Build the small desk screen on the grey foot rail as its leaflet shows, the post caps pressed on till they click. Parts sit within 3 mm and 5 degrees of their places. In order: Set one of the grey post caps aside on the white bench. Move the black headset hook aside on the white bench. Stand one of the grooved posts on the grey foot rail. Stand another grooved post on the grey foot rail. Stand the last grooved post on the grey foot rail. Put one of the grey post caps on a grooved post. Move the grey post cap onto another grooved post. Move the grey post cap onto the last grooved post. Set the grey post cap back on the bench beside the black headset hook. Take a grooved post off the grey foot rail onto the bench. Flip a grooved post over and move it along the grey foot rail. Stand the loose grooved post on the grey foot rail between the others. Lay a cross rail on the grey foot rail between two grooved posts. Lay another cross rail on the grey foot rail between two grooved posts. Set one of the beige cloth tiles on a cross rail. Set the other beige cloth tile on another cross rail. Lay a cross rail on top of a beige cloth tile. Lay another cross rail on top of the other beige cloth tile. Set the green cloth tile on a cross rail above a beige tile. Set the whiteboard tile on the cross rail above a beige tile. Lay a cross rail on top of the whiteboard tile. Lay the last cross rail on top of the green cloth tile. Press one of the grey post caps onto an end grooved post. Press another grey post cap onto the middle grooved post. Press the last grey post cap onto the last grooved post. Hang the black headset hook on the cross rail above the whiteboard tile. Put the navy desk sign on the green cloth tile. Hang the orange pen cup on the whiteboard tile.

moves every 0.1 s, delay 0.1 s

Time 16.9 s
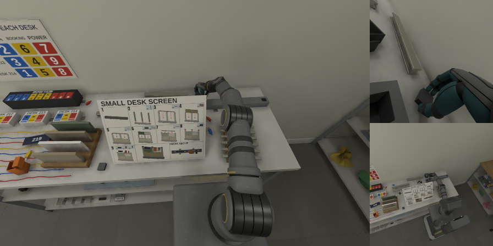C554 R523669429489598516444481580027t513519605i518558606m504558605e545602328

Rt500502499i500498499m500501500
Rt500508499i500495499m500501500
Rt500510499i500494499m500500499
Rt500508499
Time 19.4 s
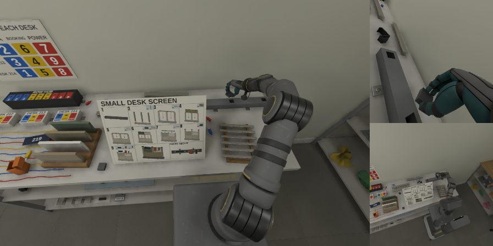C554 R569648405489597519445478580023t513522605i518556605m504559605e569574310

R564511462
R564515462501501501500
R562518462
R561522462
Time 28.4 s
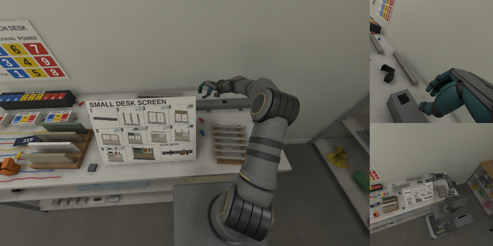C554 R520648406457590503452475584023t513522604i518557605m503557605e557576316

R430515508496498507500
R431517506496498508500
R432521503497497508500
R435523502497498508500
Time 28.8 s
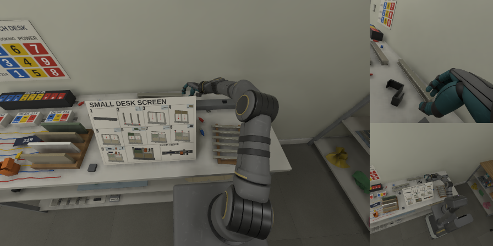C554 R498654408450587497452475584023t513522604i518557605m503557605e550583322

R442523500497498507500
R452520499498498506500
R469514498
R483507499
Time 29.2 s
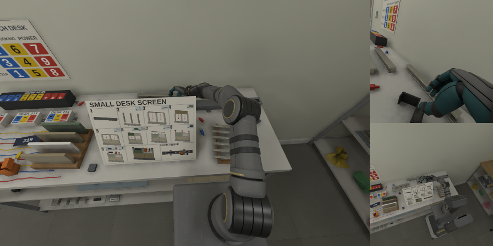C554 R483659408445583494451474583023t513522604i518557605m503557605e545589325

R494502499500500501500
hold
hold
hold
hold
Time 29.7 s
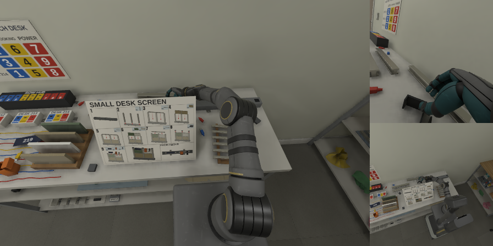C554 R480661408444583494451474583023t513522604i518557605m503557605e543592326

hold
hold
R502499500
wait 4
R496507499500501500500e496503501
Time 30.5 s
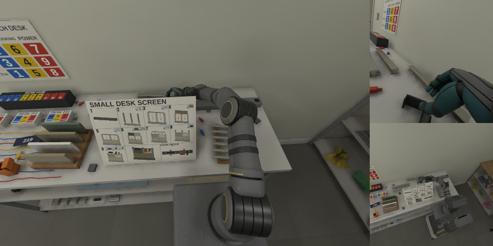C554 R480661408444583494451474583023t513522604i518557605m503557605e544592326

R491514498500502500500e495507502
R488520497e494511503
R488520497
R490517498
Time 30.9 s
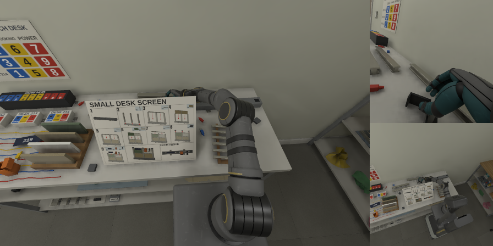C554 R478665407444583494453474584023t513522604i518557605m503557605e542593326

R492513499
R494508499
hold
hold
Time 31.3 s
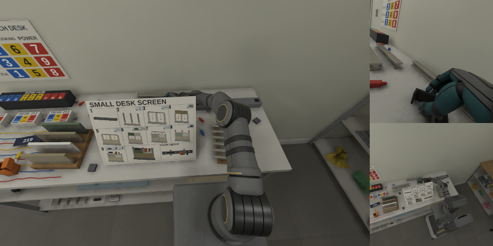C554 R475669407444583494453474584023t513522604i518557605m503557605e541597327

R500500500t500503500i500498500m500497500
Rt500505500i500496500m500495500
Ri500496500
Rt500505500i500495500m500495500
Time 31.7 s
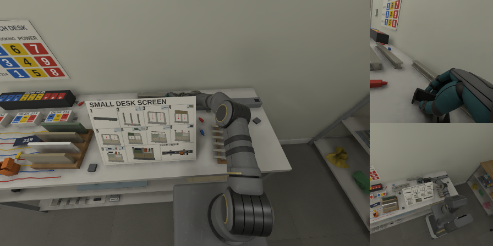C554 R475669407444583495453474584015t513525605i518554605m503553605e541597327

Rt500504500i500495500m500495500
Rt499504500i500495500m500495500
Rt499504500i500495500m500495500
Rt500504500i500495500m500495500
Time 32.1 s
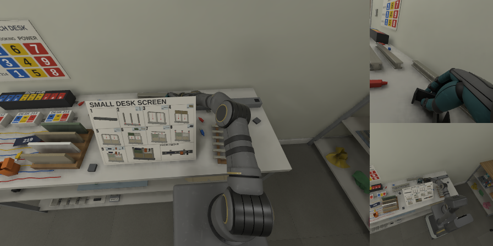C554 R475669407444583495453474584006t513530605i518548605m503548605e541597327

Rt500505500i500495500m500495500
Rt500501500i500495500m500499500
Rt500505498i499497499m500499499
Rt501509496i499495497m500498498
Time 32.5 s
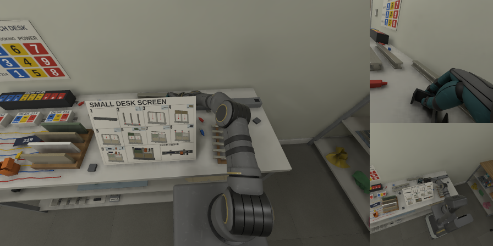C554 R475669407444583495453474584003t513530605i518546607m503546606e541597327

hold
Rt501511497i500494497m500496499
hold
Rt500509498i500493498
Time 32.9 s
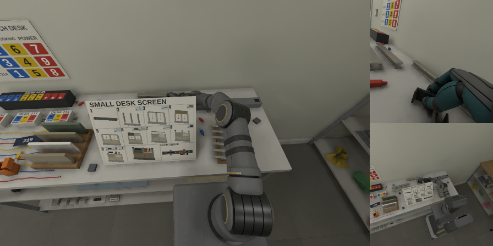C554 R475669407444583494453474584001t513532604i518546606m503545606e541597327

hold
hold
hold
R501486500500500501500
R503472500
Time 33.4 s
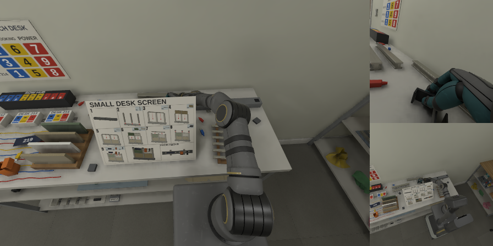C554 R475669407444583494453474584001t513532605i518546606m503545606e541597327

R511458499
R520451498500499500500
R529454496
R532462495
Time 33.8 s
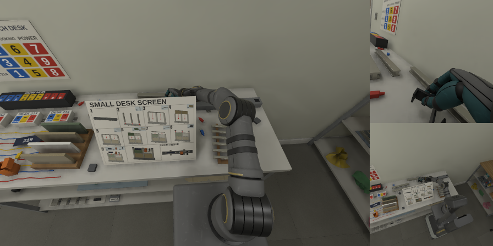C554 R478657407443582495453473584001t513532605i518545606m503545606e544587324

R525476495500499500500
hold
R507495499
hold
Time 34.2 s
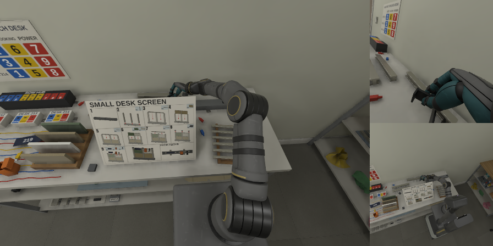C554 R485650405444582494452473584001t513532605i518545606m503545606e546582322

hold
hold
hold
B498496500
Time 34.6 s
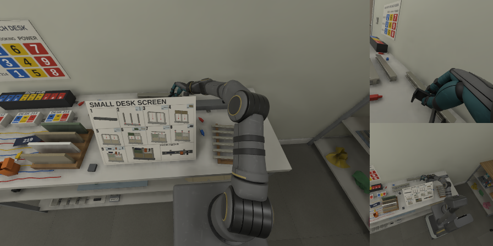C554 R486649405444582494452473584001t513532605i518545606m503545606e547582322

B493489500
B488481500
B483474500
B479467500
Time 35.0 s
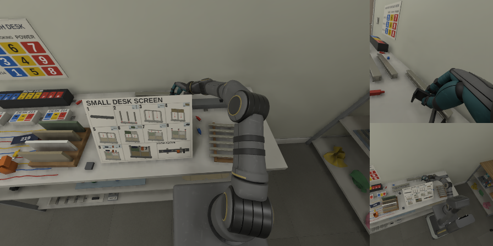C554 R486649405444582494452473584001t513532605i518545606m503545606e547582322

B475460499
B471454499
R501499499 B468449500
B465445500
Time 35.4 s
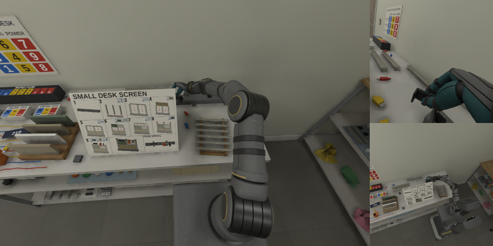C554 R486649405444582494452473584001t513532605i518545606m503545606e547582322

B463442499
B462439499
B461438500
B461437500
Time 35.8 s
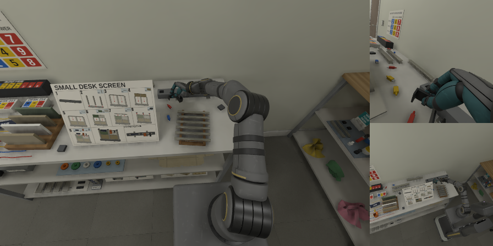C554 R486649405444582494452473584001t513532605i518545606m503545606e546582322

B461438499
B462440499
B464444500
B467447500
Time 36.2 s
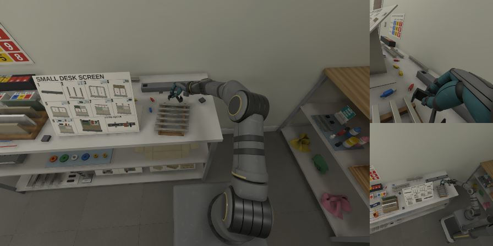C554 R485649405444582494452473583001t513532605i518545606m503545606e546582322

B470452500
B473457500
B477464500
B481470499
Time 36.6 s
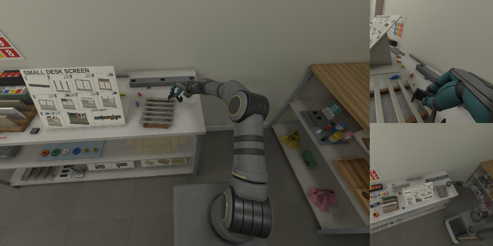C554 R485649405443582494452473583001t513532605i518545606m503545606e546582322

B486478499
B491486500
B496494500
hold
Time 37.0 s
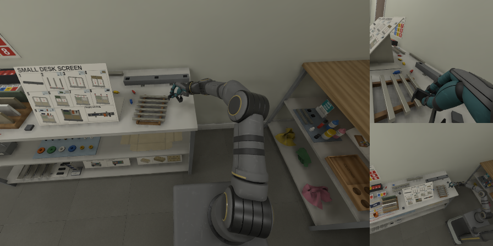C554 R485649405443582494452473583001t513532605i518545606m503545606e546582322

hold
hold
hold
R509503500
R517508499
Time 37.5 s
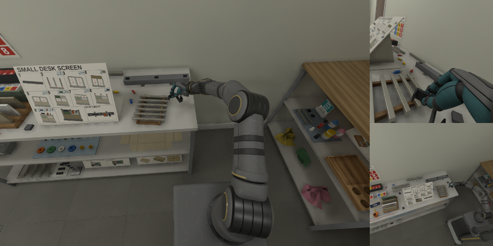C554 R486649405444582494452473584001t513532605i518545606m503545606e547582322

R524518498501500500500
R525526497
R521531496
R516529497
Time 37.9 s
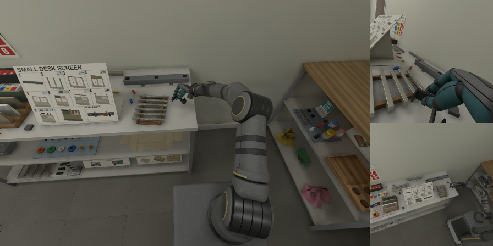C554 R492655405444582495452473583001t513532605i518545606m503545606e551585323

R510520498
hold
hold
R501501499
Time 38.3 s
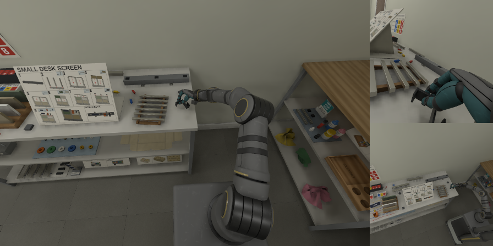C554 R495661404444582495452472583001t513532605i518545606m503545606e553588324

hold
hold
R500503501498499496500
R499507501495499493500
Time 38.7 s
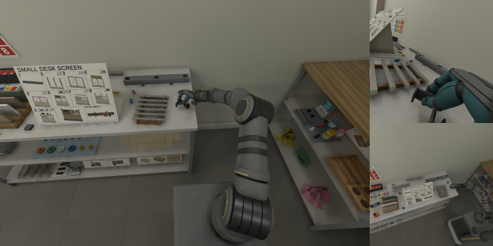C554 R495662404444582495452472583001t513532605i518545606m503545606e553588324

R498510502493498490500
R499512502492499488500
R499512501493499489500
R499511501495499491500
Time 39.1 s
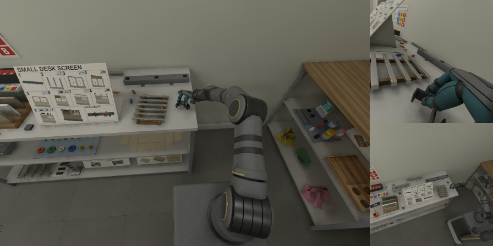C554 R495664404451586489449482584001t513532605i518545606m503545606e548588325

R500510500
R500509500498500497500
R501507500499500499500
hold
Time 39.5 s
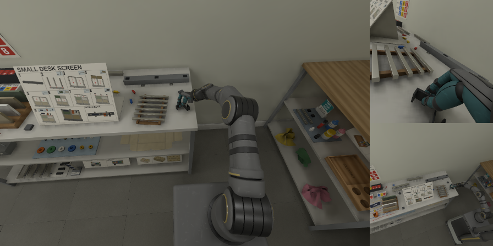C554 R495668404458589485447489584001t513532605i518545606m503545606e543590325

hold
hold
hold
Rt500505499i499497499m500498499
Rt499500500i500499500m500499500
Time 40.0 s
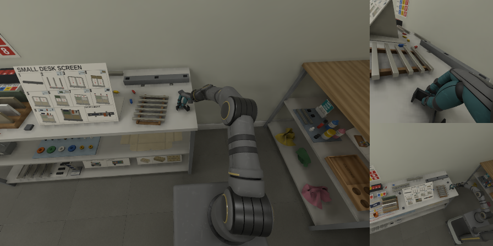C554 R495669405458589484447490584002t512530605i518545606m503545606e543590326

Rt500499500i500501500m500501500
Rt500499500i500502500m500502500
Rt500498500i500503500m500503500
Rt500497500i500503500m500503500
Rt500493499i500508499m500509499
Rt500492499i500510499m500510499
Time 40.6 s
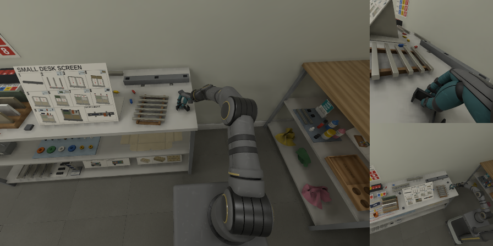C554 R495669405458589484447490584007t512529605i518548606m503548606e543590326

Ri500508500
Rt500497500
Rm501501500
hold
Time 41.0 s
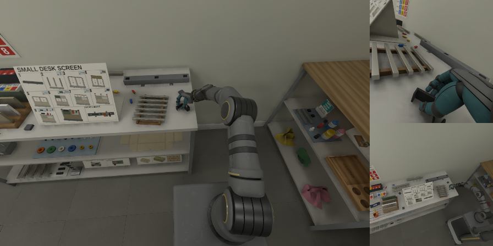C554 R495669405458589484447490584024t512521605i518557606m503558605e543590326

R503494501
R508483503
R510472505500501501500t500495500i499505500m500505501
R507465508501504502500t500490500i499510500m500510501
R497464510501509504500m500509500
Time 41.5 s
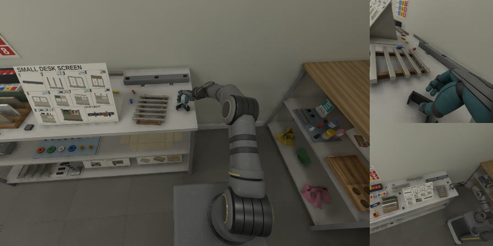C554 R497663406457589485448489585031t512518605i518561606m504561606e544587324

R486465513502515506500
R477468514502520508500
R473473514502523508500m500501500
R473480513502523508500
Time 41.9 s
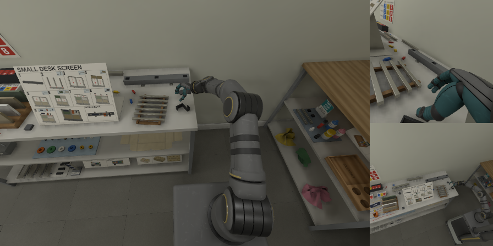C554 R492652410449586495465485592043t512512605i517567606m504567605e542581322

R476487511502520507500
R483492508501515505500
R490496504501509503500
hold
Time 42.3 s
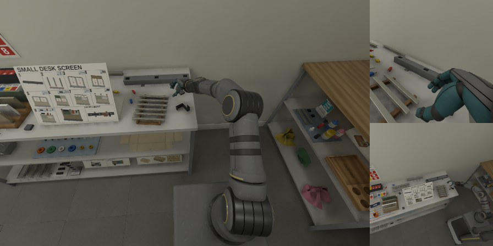C554 R485649414444583506483482597043t512511605i517567606m504567605e541580321

hold
hold
hold
hold
B503504500
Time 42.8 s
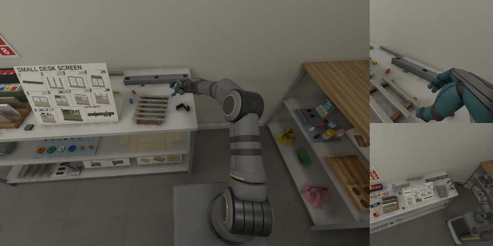C554 R485649414444582507485481597043t512511605i517567606m504567605e542580321

B507510500
B513519500
B519526501
R499500501 B524534501
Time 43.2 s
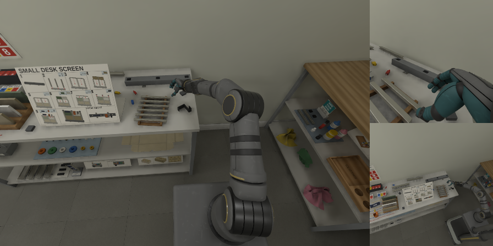C554 R484649414444582507485481597043t512511605i517567606m504567605e540580323

B529540501
B533546501
B536551501
B538555501
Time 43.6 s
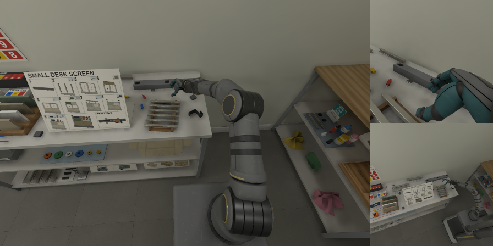C554 R484649414444582507485481597043t512511605i517567606m504567605e539580323

B541557502
B542559502
B543559501
B542559501
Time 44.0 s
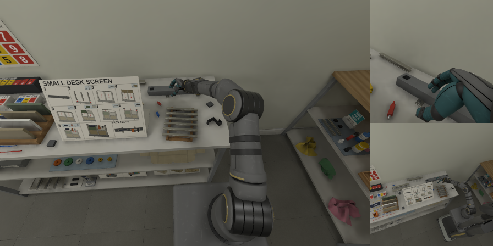C554 R485649414444582507485481597043t512511605i517567606m504567605e538580323

B541557502
B539555502
B536551501
B533546501
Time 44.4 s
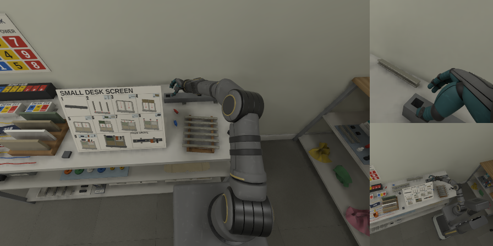C554 R485649414444583507485481597043t512511605i517567606m504567605e539580322

B529540501
B524534501
B519527500
B514519500
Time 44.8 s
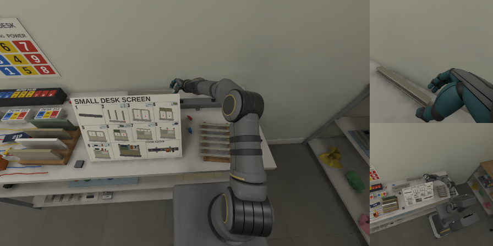C554 R485649414444583507485481597043t512511605i517567606m504567605e541580321

B508511500
hold
hold
hold
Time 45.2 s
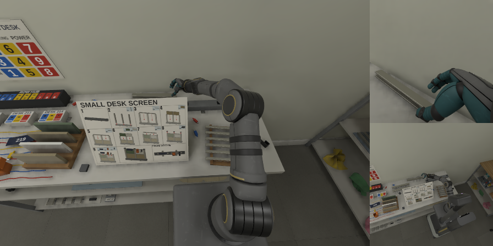C554 R485649414444582507485481597043t512511605i517567606m504567605e542580321

hold
R498501502501505502500
R494503504501509505500
R489507505501513507500
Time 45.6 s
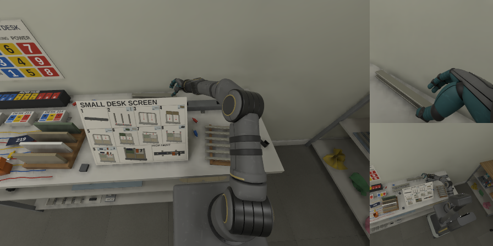C554 R484649414444582508485481597043t512511605i517567606m504567605e542580321

R486508507500514508500e546552513
R486506511501514510500e538561513
R484509515502515513500e521569511
R479519518502516517500
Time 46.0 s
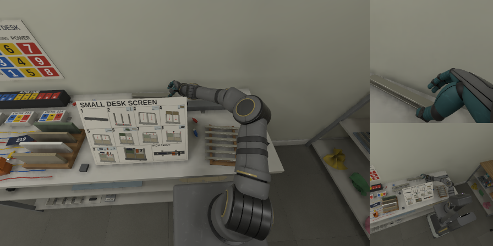C554 R480652415440578515500480598043t512511605i517567606m504567605e554592325

R479528518501514518500
R482531516501512518500
R488526510
R493517505501504508500
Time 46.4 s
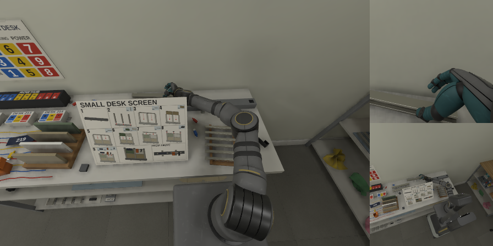C554 R473660422429565527519481596043t512511605i517567606m504567605e553618327

hold
hold
R500500500
hold
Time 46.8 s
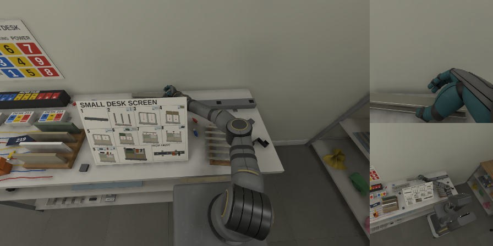C554 R471663423427562529522482596043t512511605i517567606m504567605e552622327

R500500500
R493506502
R484513503499500500500
R480517505
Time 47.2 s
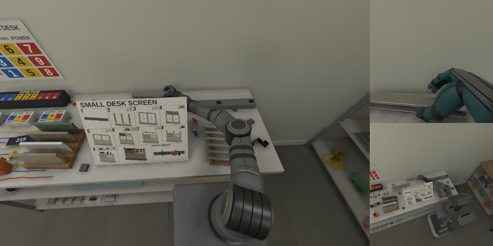C554 R469664423427561529522482596043t512511605i517567606m504567605e550623327

R480516505
R486512504
hold
hold
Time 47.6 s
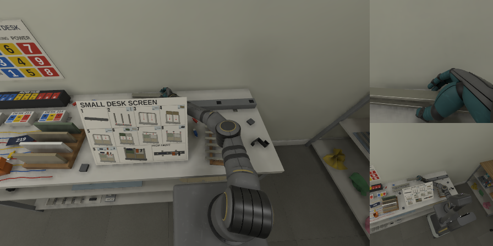C554 R464669424427562528522482596043t512511605i517567606m504567605e542625327

Rt500502500i500498500m500498500
Rt500505500i500495500m500495500
hold
Rt500505500i500494500m500495500
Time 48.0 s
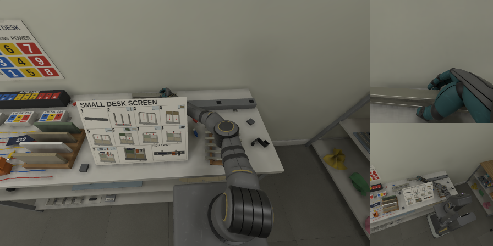C554 R464669424427562528522482596038t512514605i517564606m504564605e542625327

Rt500505500i500494500m500495500
Rt500505500i500493500m500495500
R501499500t500505500i501496500m500495500
Rt500505500i500500499m500495500
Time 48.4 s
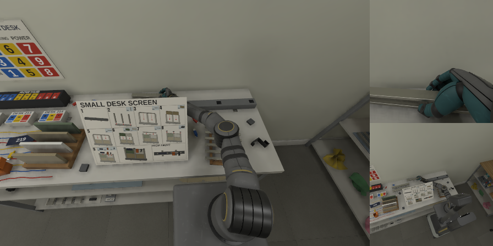C554 R464669424427562528522482596025t512520605i517557606m504558605e542625327

Rt500505500m500495500
Rt500505500m500495500
Rt500500499m500495500
Rm500495500
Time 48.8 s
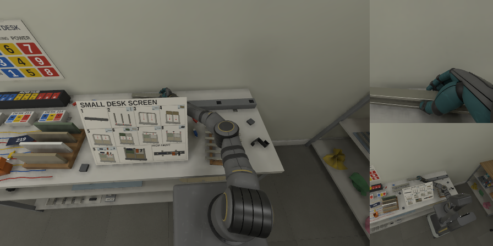C554 R464669424427562528522482596020t512524605i517559605m504553606e542625327

Rt501504499m500499499
Rt501510499i500497500m500499499
hold
Rt501507499i500498500
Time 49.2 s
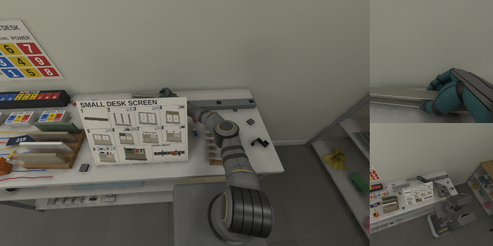C554 R464669424427562528522482596018t512526605i517559605m504553606e542625327

Ri500497499m500497498
Rt501507498i500496499
hold
hold
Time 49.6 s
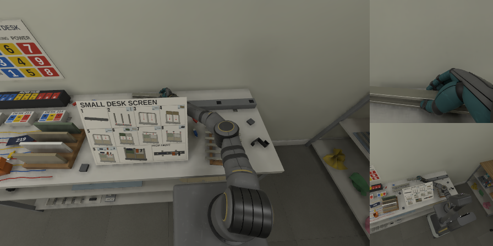C554 R464669424427562528522482596017t512526605i517558605m504553605e542625327

R505498500
R511497500
R522497500
R530498499
R538498499
